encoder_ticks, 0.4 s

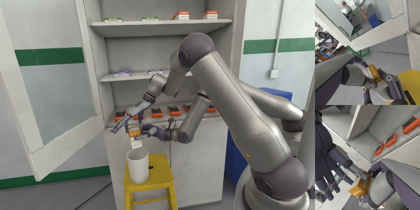R joints -46 69 95 22 -62 64, 568 268 918, 39 92 -8, 92 -40 -1, 53, tips 17 14 137, 25 84 139, 6 83 138, -15 83 134. L joints -16 31 105 -65 65 121, 553 264 951, -1 0 -100, -41 -91 1, 83, tips 27 -37 140, 27 -104 138, 5 -170 111, -22 -160 106. Camera -11 627 1264, 72 -64 -28, -68 -73 -5
1521,2835,3129,2293,1347,2776,53,17,14,137,25,84,139,6,83,138,-15,83,134,1862,2400,3248,1308,2792,3422,83,27,-37,140,27,-104,138,5,-170,111,-22,-160,106

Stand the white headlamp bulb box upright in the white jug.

1521,2835,3131,2293,1346,2776,74,17,3,136,27,98,138,5,98,137,-16,98,134,1862,2401,3248,1307,2794,3423,68,29,-47,138,27,-97,138,5,-170,111,-22,-160,106
